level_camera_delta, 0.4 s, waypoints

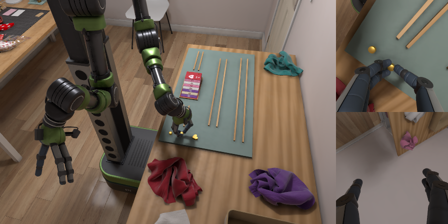R -357 630 339, -2 65 -76, 83 -41 -37, 126, tips 0 -75 146, 12 74 147, -12 74 147. L 32 943 719, 0 100 0, 92 0 38, 5, tips 0 12 145, 12 -10 147, -12 -10 146. Base. Camera 985, -3 74 67, 100 4 0

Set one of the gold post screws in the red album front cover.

R500500500 L520435564500478500495t500490496i500508497m500506498 B500500500
